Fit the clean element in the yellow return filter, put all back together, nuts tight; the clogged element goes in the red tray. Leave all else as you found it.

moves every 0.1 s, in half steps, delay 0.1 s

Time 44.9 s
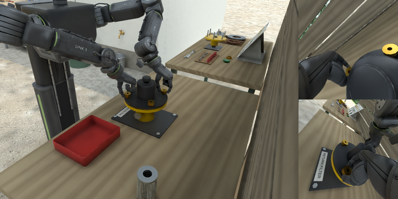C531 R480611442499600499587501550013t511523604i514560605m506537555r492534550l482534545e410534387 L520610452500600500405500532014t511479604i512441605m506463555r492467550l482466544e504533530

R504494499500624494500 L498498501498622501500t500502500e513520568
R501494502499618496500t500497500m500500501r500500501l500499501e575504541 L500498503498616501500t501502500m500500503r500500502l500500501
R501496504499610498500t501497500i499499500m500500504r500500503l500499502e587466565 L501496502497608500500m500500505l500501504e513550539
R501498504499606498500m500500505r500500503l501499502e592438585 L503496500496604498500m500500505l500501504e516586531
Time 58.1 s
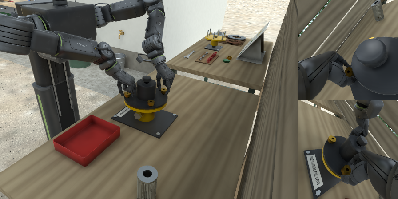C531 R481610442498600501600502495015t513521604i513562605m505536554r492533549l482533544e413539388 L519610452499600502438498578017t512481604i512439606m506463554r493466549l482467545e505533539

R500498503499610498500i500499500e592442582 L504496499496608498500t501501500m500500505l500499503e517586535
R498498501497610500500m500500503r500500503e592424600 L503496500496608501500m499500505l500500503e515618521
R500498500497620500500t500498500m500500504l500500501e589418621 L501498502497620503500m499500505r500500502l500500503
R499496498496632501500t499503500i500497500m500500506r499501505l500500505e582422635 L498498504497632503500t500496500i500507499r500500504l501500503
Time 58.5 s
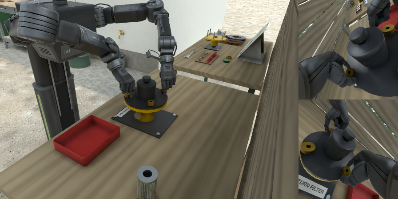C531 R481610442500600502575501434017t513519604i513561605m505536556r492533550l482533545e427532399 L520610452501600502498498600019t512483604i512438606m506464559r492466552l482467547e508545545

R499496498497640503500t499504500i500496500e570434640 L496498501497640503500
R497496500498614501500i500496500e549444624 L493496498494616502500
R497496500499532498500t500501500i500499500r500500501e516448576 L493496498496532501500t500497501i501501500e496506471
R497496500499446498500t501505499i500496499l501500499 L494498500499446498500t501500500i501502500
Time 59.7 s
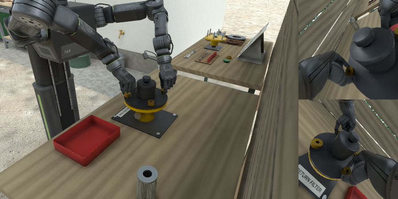C531 R481610442499600500595501467011t513523604i512556605m506536557r492534551l483533546e422524398 L520610453499600502461498592010t511477604i513444605m505464557r492466552l482467547e507539544

R493500498502370499500m500500498r500501498l500501498e443518462 L497496500497370497500e490500424
R497498497503384497500e476482494 L497496500499384496500t504488497i502516495m500500498r500500498l500500498e485492415
R502498496503404495500t500512496m500501498r500501498e493496498 L497496500500402497500e478478413
R503498497503420495500e492548481 L496496501500416497500e471468414
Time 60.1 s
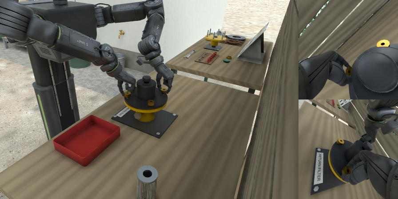C531 R480610442497600499591503540010t512525604i512558605m506536554r492535549l482534544e411529389 L520610453499600500409499542011t512477604i513444605m505464554r492467550l483467545e506538534

R502498499502438496500i503482495l500501499 L496496501502434499500t503486496m500499499r500499499l500499499e473468431
R499498498503460497500 L496496498502460499500
hold
R500498500t498513496i503484495r500501499
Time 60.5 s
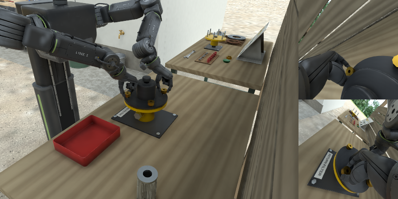C531 R481610442500600500569500572011t514523604i513557605m506537553r492535548l482535543e410535387 L520610453500600500400500503011t511477604i513444605m505463553r492466548l482466543e502534523

Lt505486496r499499499l500499499
hold
R499498498500506500500t498511497i501488496 L496498501500504500500t504490498i501511497
R499500498498530501500t500504499i500496499e505474509 L496498501500528500500t501496499i500504499r501500500l500501500
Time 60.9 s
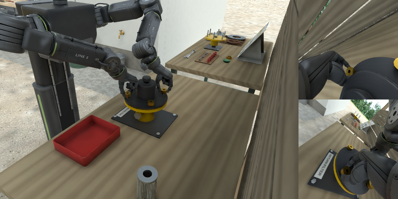C531 R481610442500600500567500574011t513523604i514556605m506537553r492536547l482535543e409537386 L520610453500600500400500501011t511477604i513444605m505463553r491465547l482465543e502534522

R497500500498556501500t500499500i499500500e503468510 L496498501500556500500t499500500i500499500r501501501
R497500500500576500500i500501500e500492503 L497498500500578500500t499501500l500501501
R497500503500596500500t500497500i500501500 L497498500500598500500t499502500i501499500
R500498500500616497500t500497500i500501500 L497500500500614500500t500503500i501499500e514498575
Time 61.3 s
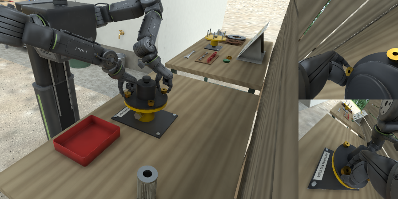C531 R481610442499600500584501555014t513522604i513559605m506537553r492536547l482535543e409533387 L520610452500600500404500527014t512479604i513442605m505463553r492466548l482466543e503533528

R503496500499626496500 L497498503500622500500t499502500i500499500e513506573
R506494500500624494500 L498498504500620500500i500499500e512518563
R503494503500618494500i500498499e576498543 L500498503498616501500t500501500m500501503r500500502l501500501
R500496503500612497500t500498500i500499500m500499503r500500501l500499502e589464566 L501496502497610500500t501501500i500499500m500501505l501501503e514564541
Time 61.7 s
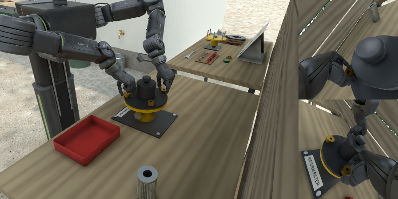C531 R481610442499600500599501489017t513519604i513560605m506537553r492536547l482535543e414539388 L519610452500600502442498582017t511481604i513440605m505463553r492466548l482466543e505533540

R500498503499608498500i500501500m500499506r500498505l500499504e593436586 L503496500496606501500e515602532
R498498501497612500500m500499507r500499504l500499503e591420609 L501498502497612500500t501501500i499499500m500500504r499500502l500501503
R500498500496624501500m500500505e588416627 L500498503497624503500m500500503l500500502
R499496498497634503500t500504500i499496500m500501504r500499505l501499504e579422638 L497498503497636503500t500495500i499505500m500500504r499500505l500500504
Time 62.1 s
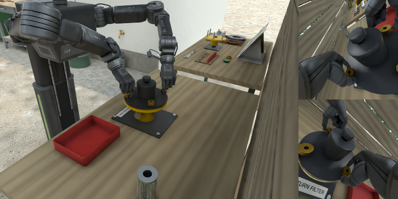C531 R481610442500600502578501437018t513518604i513560605m506536557r492534550l482534545e429531400 L520610452501600502494498600018t512482604i513440605m505464557r492466550l482467546e508546545

R497496500498640501500i499496500e566438638 L494496500495642504500t501495500r500500504
R497496500497592500500e540444614 L493496498494594502500i500505500
R497496500499504498500t500501500e505448561 L493498498497504500500t501500500i501504499e500500497
R497496500500424500500t501507499i502492498m500500499r500501499l500500499e473462497 L496498501500422497500t500493498i501507498r500500499l500500499e508472559
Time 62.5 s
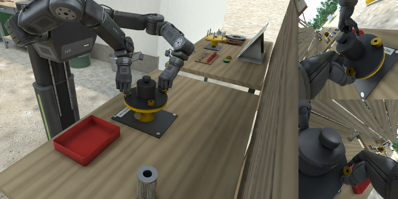C531 R481610442500600500507500400015t512520604i512558605m506537562r492533555l482533550e440519422 L520610453500600500570500572013t513479604i512442606m505464562r492466555l482467550e507557533

R494496502501380502500t501513497i502487496m500500497r500500497l500500498e452500423 L496498501502378499500t500486496i502513496m500500497r500500497l500500498
R494498502500370500500t501515496i502487496e440522391 L496496501499368498500t501484495i502515495l501500498
R494498500500376500500t499514496i502486496m500500497r500500498l501500498e435530387 L496496498497378500500t502485496i502517495l501500498
R494498500502386499500t498514496i502485496m500500497r500500498l501501498e426544390 L493496501496388501500i502516495m500500497r500500498l501500498e491410502
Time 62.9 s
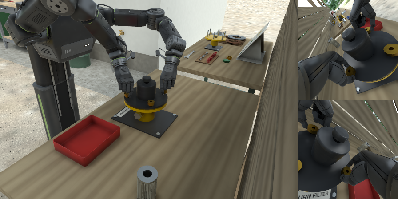C531 R482610442500600500557500418012t515522604i513556605m506537560r492533553l482533548e434516416 L521610453501600502522498598011t512477604i513443605m505464559r492466553l482467549e508549544

R496498498502388499500r500500498e416564385 L493496501496392501500i502515496r500500498e492450491
R496498498502386499500m500500497r500500498l500500498e408580387 L493496501497388500500t503485496m500500497r500500498l500500498
R495498497500380500500e408572405 L496496498497380500500
R495500497500372500500i502485495m500500498r500500498l500500498e420552432 L496496498497370497500i502517495m500500498r500500498l500500498
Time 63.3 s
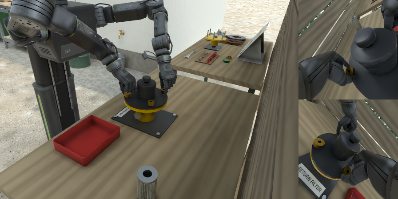C531 R481610442499600501596501472012t514522604i513556605m506537556r492533551l483533546e421525397 L520610453499600502457498590010t511476604i513443605m505464556r492466551l483467546e507538544

R495500497502372499500m500500498r500500498 L496496498497372497500
R496498495503390497500e479480497 L496496498499388496500e486498417
R500496494503408495500e490504495 L496496498500406497500i502516495m500499498r500499499l500499499e481488419
R505496496503422495500t499510497i502485496m500501499r500501499e488558476 L497498500502418499500t503487496i502514496m500499499e473474420
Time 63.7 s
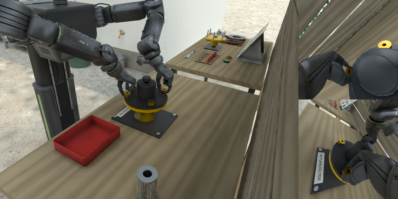C531 R480610443497600499590503543011t513524604i513557605m506537554r492533549l482533544e411528390 L520610453499600500408500540011t512477604i512443605m505464555r492466549l482467545e506538533

R502498496502462496500t500505499i501494499 L496498498502460499500t501494499i501506499e480472452
R499498496503514497500t499501500i500501500m500500501r500500501e495512494 L496498498502514499500t499500500i500499500m500501501r500501501l500501501
R499498498500558500500t499500500i500502500m500499501r500499501e495502497 L497498500500558500500t500501500i500499500
R498500501500588500500t498499500i499501500 L497498503501586502500t501502500i500499500
